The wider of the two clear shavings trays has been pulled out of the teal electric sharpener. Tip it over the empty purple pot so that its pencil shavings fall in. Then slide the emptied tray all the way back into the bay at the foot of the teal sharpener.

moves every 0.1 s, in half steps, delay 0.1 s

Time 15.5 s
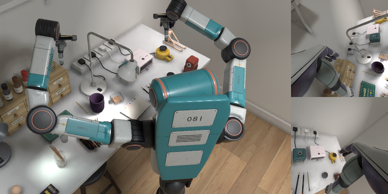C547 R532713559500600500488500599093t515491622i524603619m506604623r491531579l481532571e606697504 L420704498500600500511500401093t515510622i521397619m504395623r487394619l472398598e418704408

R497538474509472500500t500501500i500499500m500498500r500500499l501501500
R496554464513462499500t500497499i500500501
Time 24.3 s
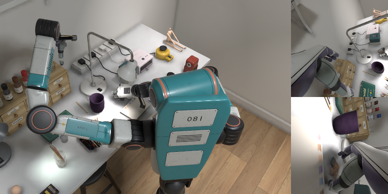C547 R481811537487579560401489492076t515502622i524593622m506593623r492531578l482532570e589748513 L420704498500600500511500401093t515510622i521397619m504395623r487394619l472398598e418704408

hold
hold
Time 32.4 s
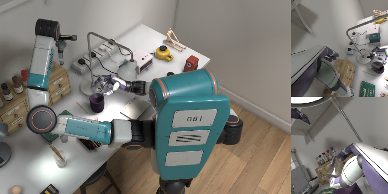C547 R455776519421513440442453567059t514510622i524582623m506583622r492528564l483531557e580766507 L420704498500600500511500401093t515510622i521397619m504395623r487394619l472399598e418704408

R531486506562496495500e523440521
R537492516561498493500e530432520
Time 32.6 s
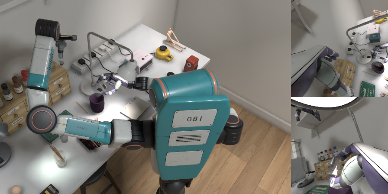C547 R458775519422528444440440553059t514510622i524582623m506583622r492528564l483531557e583761510 L420704498500600500511500401093t515510622i521397619m504395623r487394619l472399598e418704408

R543498524560498492500e532432516
R554506531557500491500e537438513
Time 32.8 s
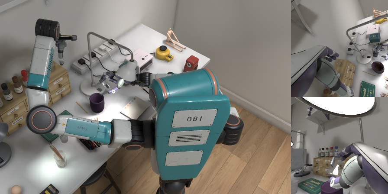C547 R462775521423543452438431538059t514510622i524582623m506583622r492528564l483531557e586754512 L420704498500600500511500401093t515510622i521397619m504395623r487394619l472399598e418704408

R560512537554502490500e543442510
R562520541553502488500t502519497e541448507
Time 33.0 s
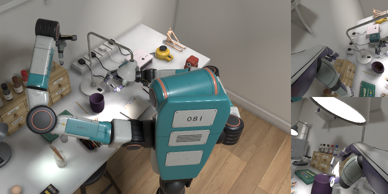C547 R468777525425554463436427523059t514510622i524582623m506583622r492528564l483531557e590747513 L420704498500600500511500401093t515510622i521397619m504395623r487394619l472399598e418704408

R560524542553498488500e534454504
R559526540553496488500e526452501
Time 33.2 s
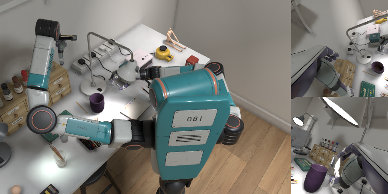C547 R475780531427564476432427509059t515509622i524582623m506583622r492528564l483531557e595742514 L420704498500600500511500401093t515510622i521397619m504395623r487394619l472399598e418704408

R558530538553494488500e518448499
R555530536552490487500
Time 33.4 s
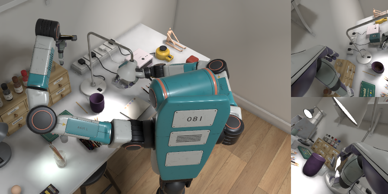C547 R482783535431571488429430493059t515509622i524582623m506583622r492528564l483531557e598737514 L420704498500600500511500401093t515510622i521397619m504395623r487394619l472399598e418704408

R555534536552486487500
R555538536552484487500e508474498
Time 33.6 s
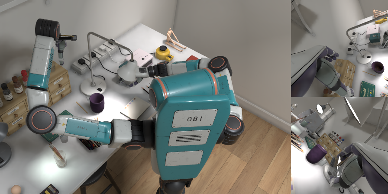C547 R488787540435576500427436476059t515509622i524582623m506583622r492528564l483531557e600732514 L420704498500600500511500401093t515510622i521397619m504395623r487394619l472399598e418704408

R554538534552482487500e503474498
R553538532550480488500e503482498
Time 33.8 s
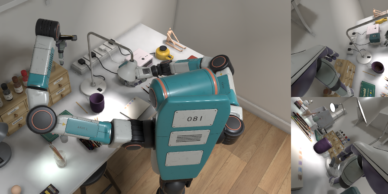C547 R493790543437577509426444464059t515509622i524582623m506583622r492528564l483531557e601730514 L420704498500600500511500401093t515510622i521397619m504395623r487394619l472399598e418704408

R551542533549478486500e503490498
R546540534545476486500
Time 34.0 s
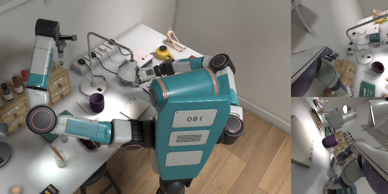C547 R500796548440577522427459445059t515509622i524582623m506583622r492528564l483531557e602728513 L420704498500600500511500401093t515510622i521397619m504395623r487394619l472399598e418704408

R538538531539478487500
R529534527533482489500
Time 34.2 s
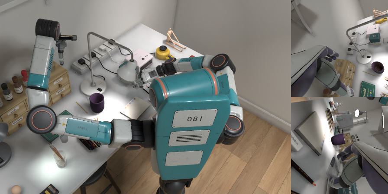C547 R505800552442576529431473433059t515509622i524582623m506583622r492528564l483531557e602728513 L420704498500600500511500401093t515510622i521397619m504395623r487394619l472399598e418704408

R523530524526484490500
R512526521517488493500
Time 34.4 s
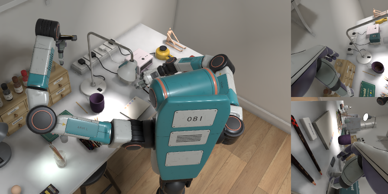C547 R508803554443575533434482427059t515509622i524582623m506583622r492528564l483531557e601728514 L420704498500600500511500401093t515510622i521397619m504395623r487394619l472399598e418704408

R501522518511492496500
R499512510
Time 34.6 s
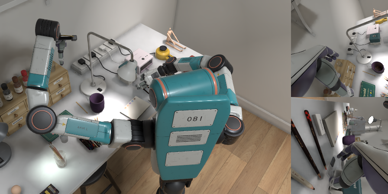C547 R509807557443574536438490422059t515509622i524582623m506583622r492528564l483531557e599729514 L420704498500600500511500401093t515510622i521397619m504395623r487394619l472399598e418704408

R501502502502500499500
R500498500
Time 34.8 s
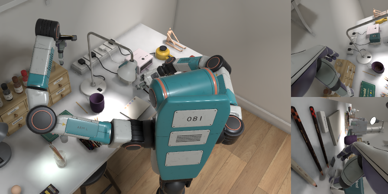C547 R509808558443574536439491422059t515509622i524582623m506583622r492528564l483531557e597730514 L420704498500600500511500401093t515510622i521397619m504395623r487394619l472399598e418704408

R500498500
R498500501
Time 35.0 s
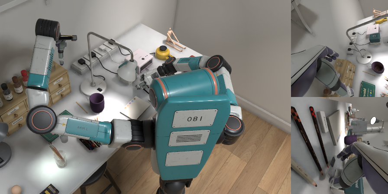C547 R509808558443574537438492422059t515509622i524582623m506583622r492528564l483531557e597730514 L420704498500600500511500401093t515510622i521397619m504395623r487394619l472398598e418704408

R492500507
R485500513t499519497
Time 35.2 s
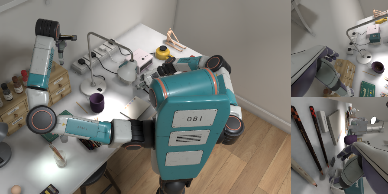C547 R509808559443574537438491422059t515509622i524582623m506583622r492528564l483531557e597730514 L420704498500600500511500401093t515510622i521397619m504395623r487394619l472399598e418704408

R479500516
R479500516
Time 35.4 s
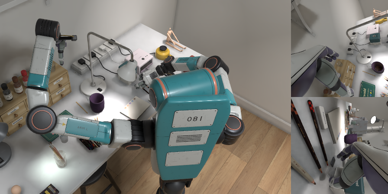C547 R507808561443574536438491422059t515509622i524582623m506583622r492528564l483531557e594732514 L420704498500600500511500401093t515510622i521397619m504395623r487394619l472399598e418704408

R480500514
R479498516
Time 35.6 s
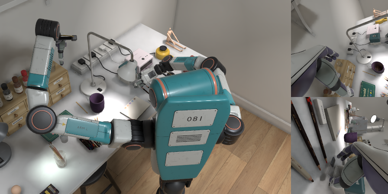C547 R505808562443574536439491422059t514510622i524582623m507583622r492528564l483531557e591733514 L420704498500600500511500401093t515510622i521397619m504395623r487394619l472399598e418704408

R478498517502502499500
R482502513
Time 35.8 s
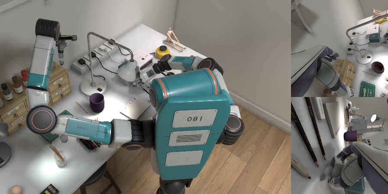C547 R502808564443574536438492422059t514510622i524582623m507583622r492528564l483531557e588735514 L420704498500600500511500401093t515510622i521397619m504395623r487394619l472399598e418704408

R491500508
Rt502519497
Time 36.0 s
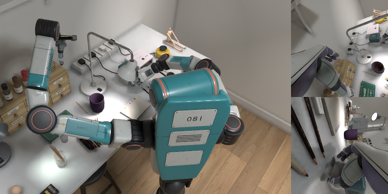C547 R500808565444574537438492422059t514510622i524582623m506583622r492528564l483531557e585736514 L420704498500600500511500401093t515510622i521397619m504395623r487394619l472399598e418704408

R500498500
hold
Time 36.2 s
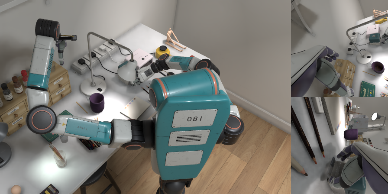C547 R500808566444574537438492422059t515509622i524582623m506583622r492528564l483531557e584737514 L420704498500600500511500401093t515510622i521397619m504395623r487394619l472399598e418704408

Rt501514498i500494500m500491499
Rt500505500i500498500m500497500r500500499
Rt499500500i500501500m500501500r500500501
Rt500499500r499500500
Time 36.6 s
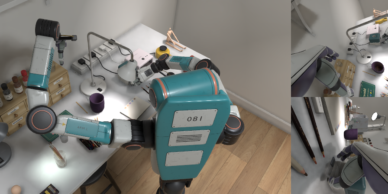C547 R500808566444574537438492422060t515509623i524583623m507584623r492528564l483531557e585736514 L420704498500600500511500401093t515510622i521397619m504395623r487394619l472399598e418704408

Ri500501500m500501500r500500499
Rt500499500i500501500r500500499
Rt500497500i500503500m500503500
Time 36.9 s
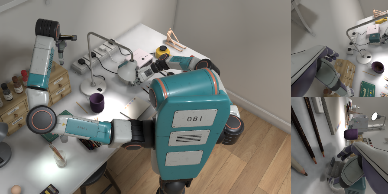C547 R500808566444574537438492422063t515508623i524584623m507585623r492528564l483531557e585736514 L420704498500600500511500401093t515510622i521397619m504395623r487394619l472399598e418704408

Rt500494499i500507499m500506500r500500503l500500504
Rm500507500r500499505
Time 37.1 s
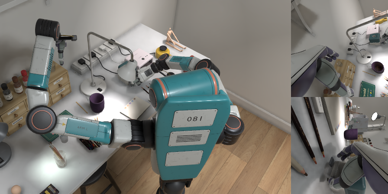C547 R500808566444574537438492422065t515506623i524586623m507586623r492528564l483531557e585736514 L420704498500600500511500401093t515510622i521397619m504395623r487394619l472399598e418704408

Rr499502508l500500509
Rt500500501i500502500r499501506l500500505
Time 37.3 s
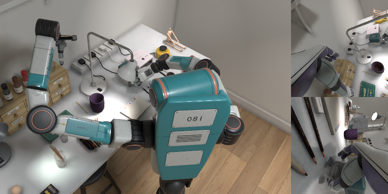C547 R500808566444574537438492422075t515502622i524591622m507592623r492528568l483531560e585736514 L420704498500600500511500401093t515510622i521397619m504395623r487394619l472399598e418704408

Rt500501500l500500506
Rr500501503l500500504
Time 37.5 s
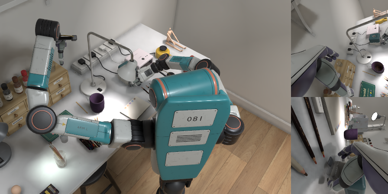C547 R500808566444574537438492422076t515502622i524592622m507593623r492529573l482531565e585736514 L420704498500600500511500401093t515510622i521397619m504395623r487394619l472399598e418704408

Rr500501503l500500504
R503500498l500501502
R514500488r500501502l500501502
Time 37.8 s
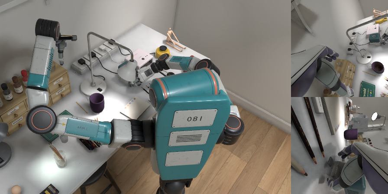C547 R500808566444574537438492422075t515503622i524592622m507593623r492530576l482531568e585736514 L420704498500600500511500401093t515510622i521397619m504395623r487394619l472399598e418704408

R526498474
R535498460l500501502
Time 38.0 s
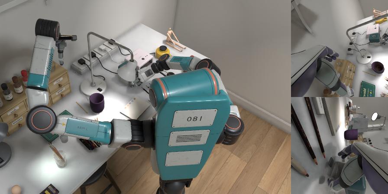C547 R501809565444574537438492422075t515503622i524592622m507593623r492530577l482531569e587735514 L420704498500600500511500401093t515510622i521397619m504395623r487394619l472399598e418704408

R534502451
R508508449502504499500
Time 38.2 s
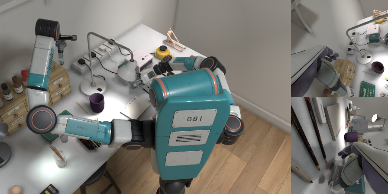C547 R505808560444574537438492422075t515503622i524592622m507593623r492531578l482532570e593732514 L420704498500600500511500401093t515510622i521397619m504395623r487394619l472399598e418704408

R480512452503506496500
R469512465504508495500
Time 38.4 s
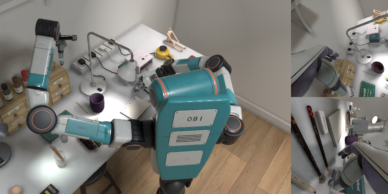C547 R507809555445574539437493423075t515503622i524592622m507593623r492531578l482532570e597730514 L420704498500600500511500401093t515510622i521397619m504395623r487394619l472399598e418704408

R472508483504508495500
R478500501
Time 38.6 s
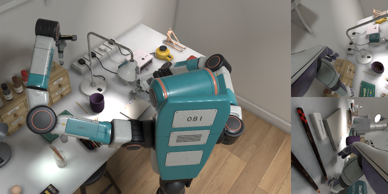C547 R504810552447574540435495424075t515503622i524592622m507593623r492531578l482532570e596728514 L420704498500600500511500401093t515510622i521397619m504395623r487394619l472398598e418704408

R480496509
R480494514
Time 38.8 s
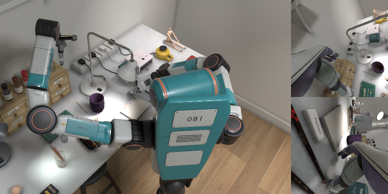C547 R501811551449574543433497426075t515503622i524592622m507593623r492531578l482532570e594728514 L420704498500600500511500401093t515510622i521397619m504395623r487394619l472399598e418704408

R480494514
R478496514
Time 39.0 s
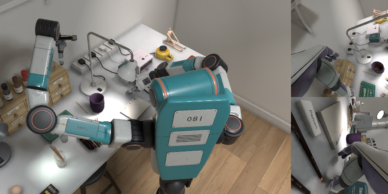C547 R498811553449575543433497426075t515503622i524592622m507593623r492531578l482532570e592729514 L420704498500600500511500401093t515510622i521397619m504395623r487394619l472399598e418704408

R478498514
R478498514
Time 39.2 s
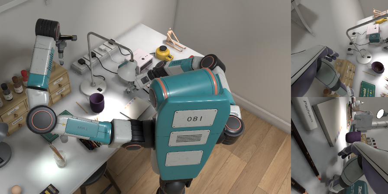C547 R496810554449575543433497426075t515503622i524592622m507593623r492531578l482532570e589729514 L420704498500600500511500401093t515510622i521397619m504395623r487394619l472399598e418704408

R480498514
R488498507
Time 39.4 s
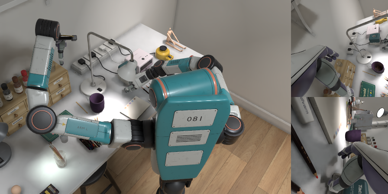C547 R494810556449575543433497426075t515503622i524592622m507593623r492531578l482532570e586730513 L420704498500600500511500401093t515510622i521397619m504395623r487394619l472399598e418704408

hold
R500498500
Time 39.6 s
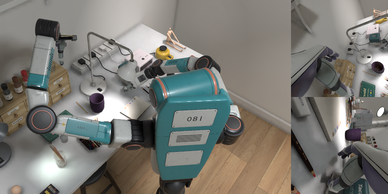C547 R492810557449575543433497426075t516503622i524592622m507593623r492531578l482532570e584731513 L420704498500600500511500401093t515510622i521397619m504395623r487394619l472399598e418704408

hold
R502498499t499498500i500502499m500502500
R511490491t499493500i500505499m500505500
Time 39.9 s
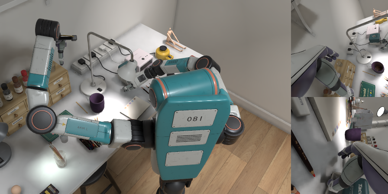C547 R492810557449575543433497426075t516503622i524592622m507593623r492531578l482532570e584731513 L420704498500600500511500401093t515510622i521397619m504395623r487394619l472399598e418704408

R521480481t499492500i500507498m500507500
R533462472i500505499
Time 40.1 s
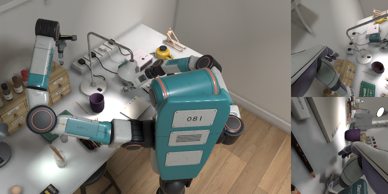C547 R494809556449574543433497426083t515498622i524596621m507596623r492531578l482532570e585730513 L420704498500600500511500401093t515510622i521397619m504395623r487394619l472399598e418704408

R537450468t500498500
R535442469
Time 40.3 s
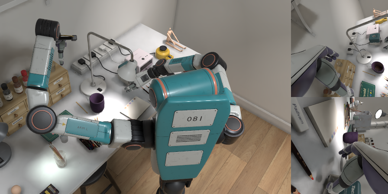C547 R497804553449574543433497426090t515495622i524599621m507600623r492531578l482532570e590725513 L420704498500600500511500401093t515510622i521397619m504395623r487394619l472398598e418704408

R528444473
R520456482
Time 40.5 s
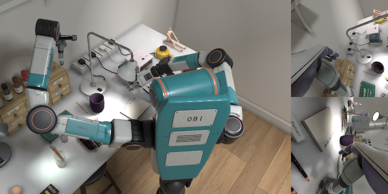C547 R501798549449574543433497426090t515495622i524599621m507600623r492531578l482532570e596719512 L420704498500600500511500401093t515510622i521397619m504395623r487394619l472399598e418704408

R512470489
R507486496
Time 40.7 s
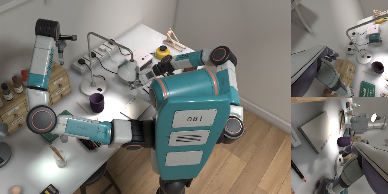C547 R503794547449574543433497426090t515495622i524599621m507600623r492531578l482532570e599714511 L420704498500600500511500401093t515510622i521397619m504395623r487394619l472399598e418704408

hold
R500498500
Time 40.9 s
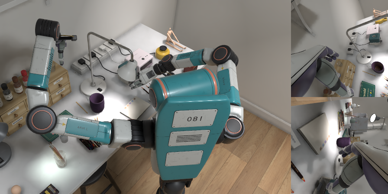C547 R503793547449574543433497426090t515495622i524599621m507600623r492531578l482532570e600713511 L420704498500600500511500401093t515510622i521397619m504395623r487394619l472399598e418704408

hold
hold
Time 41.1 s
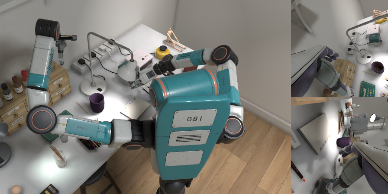C547 R503793547449574543433497426090t515495622i524599621m507600623r492531578l482532570e600713511 L420704498500600500511500401093t515510622i521397619m504395623r487394619l472399598e418704408

hold
hold
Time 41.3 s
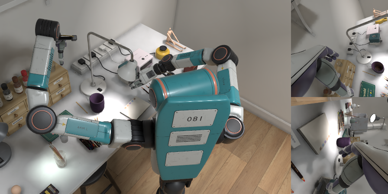C547 R503792547449574543433497426090t515495622i524599621m507600623r492531578l482532570e600713511 L420704498500600500511500401093t515510622i521397619m504395623r487394619l472399598e418704408

hold
hold
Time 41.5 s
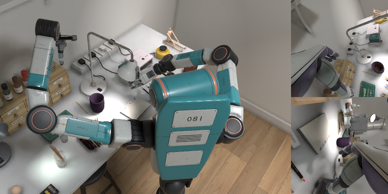C547 R503792547449574543433497426090t515495622i524599621m507600623r492531578l482532570e600713511 L420704498500600500511500401093t515510622i521397619m504395623r487394619l472399598e418704408

hold
hold
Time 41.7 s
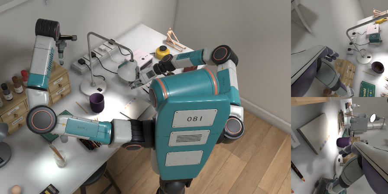C547 R503792547449574543433497426090t515495622i524599621m507600623r492531578l482532570e600713511 L420704498500600500511500401093t515510622i521397619m504395623r487394619l472399598e418704408

hold
hold
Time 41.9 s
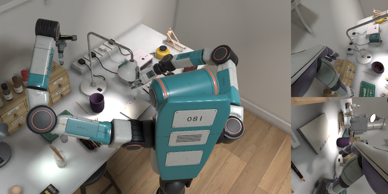C547 R503792547449574543433497426090t515495622i524599621m507600623r492531578l482532570e600713511 L420704498500600500511500401093t515510622i521397619m504395623r487394619l472399598e418704408

done
